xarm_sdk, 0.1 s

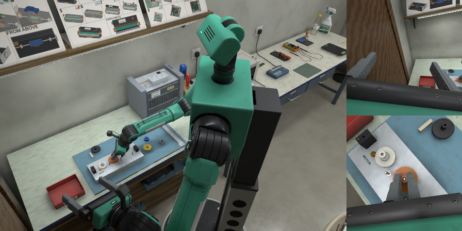R 578 -85 81, 51 14 -85, 27 -96 0, 13. L 397 466 623, 89 -45 -7, -44 -82 -38, 110. Base. Camera 101 849 1278, 11 -74 -66, -99 -17 2
right.set_servo_cartesian([578.2, -84.7, 81.0, 179.8, -32.0, 15.7])
right.set_gripper_position(99)
left.set_servo_cartesian([397.0, 466.0, 623.0, -100.6, -67.5, -106.8])
left.set_gripper_position(850)
base.move(0.0, 0.0, 0.0)

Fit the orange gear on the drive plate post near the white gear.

right.set_servo_cartesian([578.6, -85.2, 80.6, 179.9, -31.8, 15.7])
right.set_gripper_position(176)
left.set_servo_cartesian([397.5, 465.9, 622.9, -100.6, -67.5, -106.8])
